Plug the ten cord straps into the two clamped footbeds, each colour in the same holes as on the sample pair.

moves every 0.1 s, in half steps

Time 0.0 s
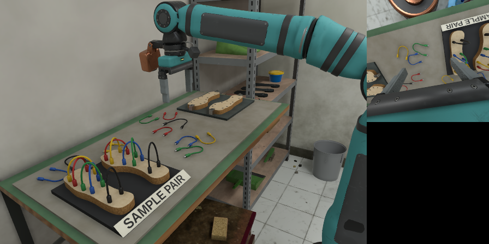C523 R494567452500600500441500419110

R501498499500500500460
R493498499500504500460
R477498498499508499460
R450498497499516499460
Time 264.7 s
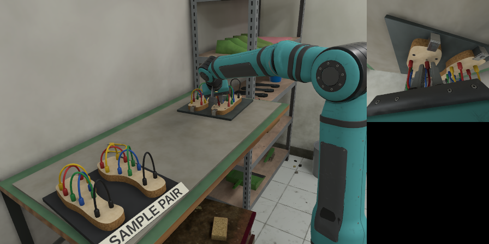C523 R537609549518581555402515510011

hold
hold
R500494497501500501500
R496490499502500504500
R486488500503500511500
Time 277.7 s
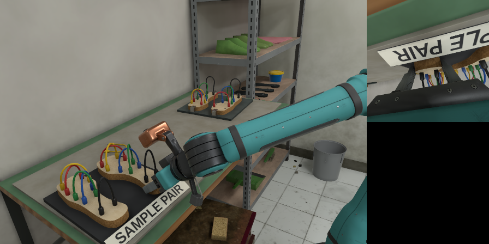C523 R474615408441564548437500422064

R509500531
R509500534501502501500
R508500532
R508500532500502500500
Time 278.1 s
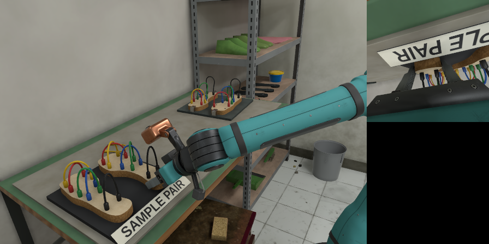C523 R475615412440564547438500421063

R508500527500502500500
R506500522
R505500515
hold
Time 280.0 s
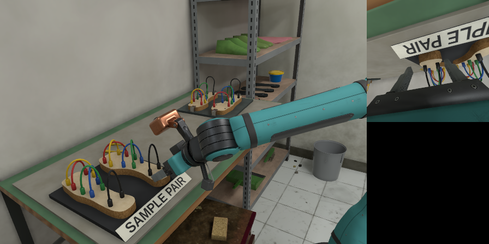C523 R482609414440564548438500422080

R533460512
R523470514
R513482510
R506490506
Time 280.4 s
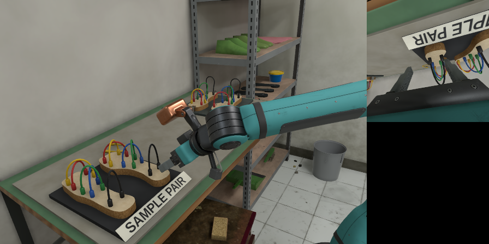C523 R487603416440564548438500422080

hold
hold
hold
R503488506497508497460
R506478511493520493460
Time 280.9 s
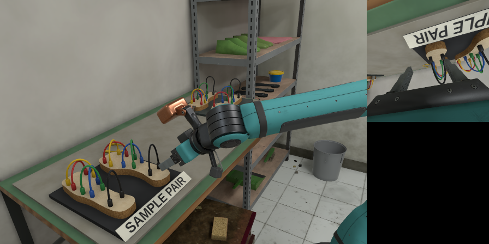C523 R487602416441565548437500423079

R509460522487536488460
R511446529483550483467
R511436538477562481500
R508432541471568481500
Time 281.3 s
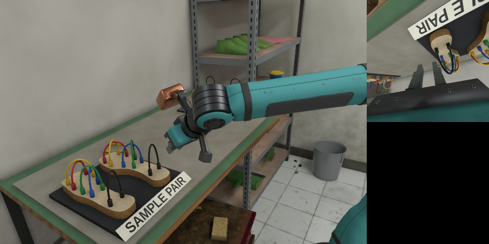C523 R489594421460574554419499442024

R497440544469572484500
R483452547467574485500
R459472552466574489500
R439486555466574492500
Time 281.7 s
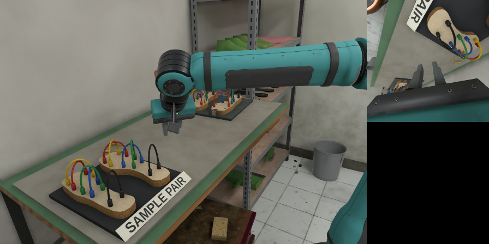C523 R486586429490587548402499482024

R426496557465574497500
R419500558465574502500
R419500558466574506500
R416500558466572509500
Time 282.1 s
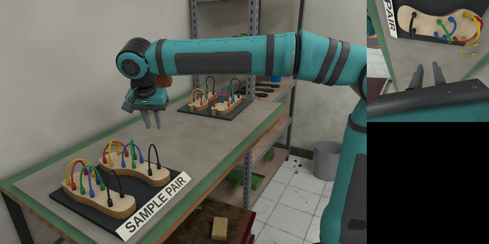C523 R472585439507596528404499527024

R414500559468572513500
R411502559469572518500
R409504557471572522500
R409510557474572525500
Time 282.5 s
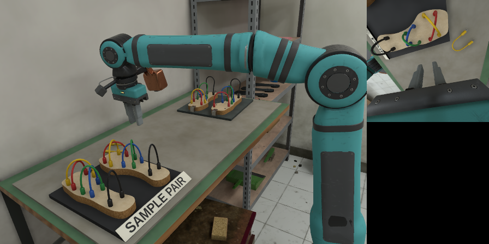C523 R456586450505600506425500566024

R408526553478572529500
R408542550481572532500
R406560546484570534500
R409572543487570534500
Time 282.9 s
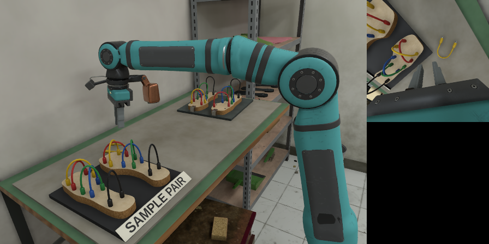C523 R440593459487599495460500592024

R416576539491564533500
R430574533495556528500
R450560524499540521500
R469546515500524514500
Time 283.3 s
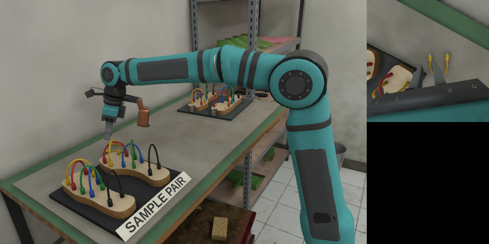C523 R426606466469595498495500600024

R486526506500512508500
hold
R501502501
R503500500
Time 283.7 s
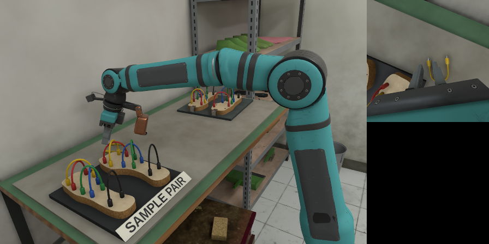C523 R424610467466594500500500600024

hold
hold
hold
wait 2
R501508499
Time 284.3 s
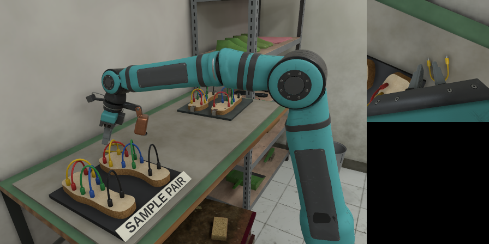C523 R424610467466594500500500600024

R501520499500498500500
R501538499
R503548500500496500500
R503544500
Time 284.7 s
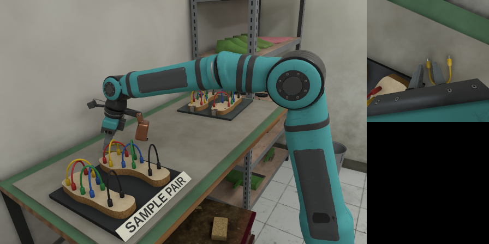C523 R424617467466594499498500600024

R503534500
R501518499
R501508499
hold
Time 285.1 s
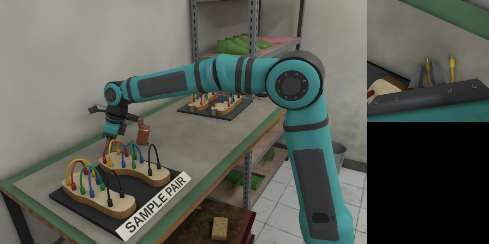C523 R424620467465594499498500600024

R503500500
hold
hold
R503500500500500500476
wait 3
R501494501
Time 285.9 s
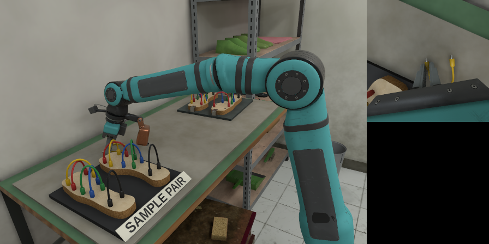C523 R424620466465594499498500600010

R501484501
R506462506
R510438513
R520418528501500499500
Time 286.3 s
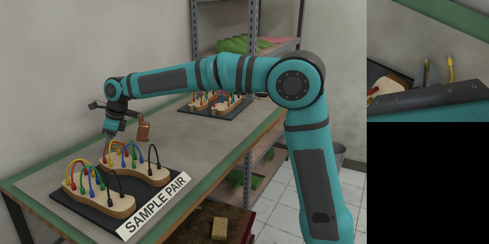C523 R425616468466594499498500600010

R531408543
R545412557500498494500
R564424566501498490500
R581446575501496482500
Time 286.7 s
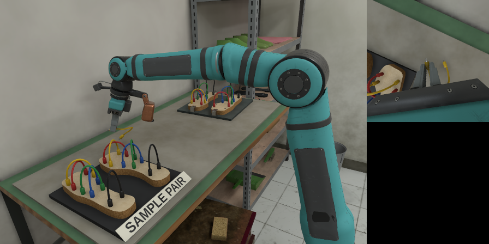C523 R432601476469595499497500600010

R598466577501494476500
R609482580502492472500
R616490581502492469500
R618492582504492467500
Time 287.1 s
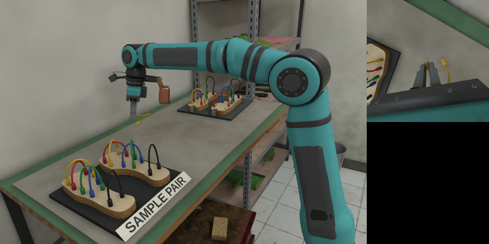C523 R450597490483599498492500600010

R618492582505492466500
R618492582505492466500
R619492581505490466500
R619492584505490466500
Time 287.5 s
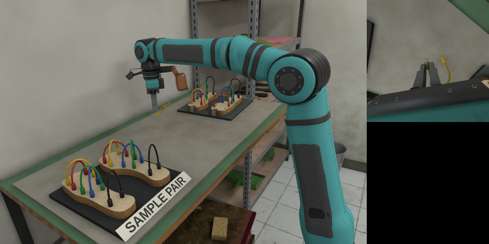C523 R470595504503600500487500599010

R619492584508490466500
R618492582508492466500
R618490582508492466500
R618490582508492466500
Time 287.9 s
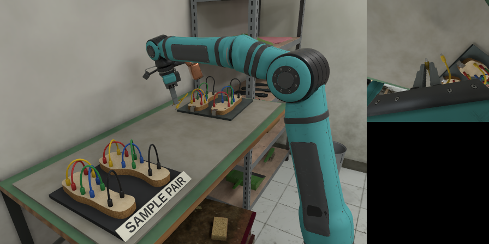C523 R491594519522597504482500598010

R618488582508490466500
R618488582509490467500
R616488584509490467500
R616488584509492467500
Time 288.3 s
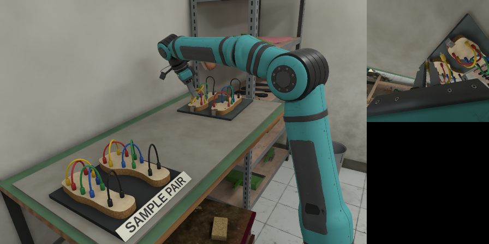C523 R512592533540591509476500597010

R615488582509492467500
R612486574512490467500
R607480556512490467500
R595478528512490467500
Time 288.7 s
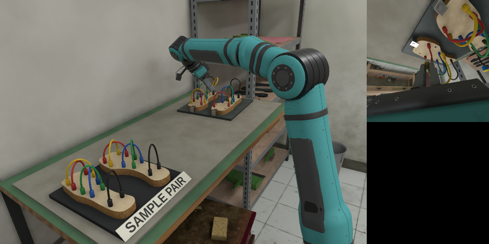C523 R532590547555582516471500596010

R581478497512492470500
R557494477509492476500
R536514468507494484500
R519540471504496490500
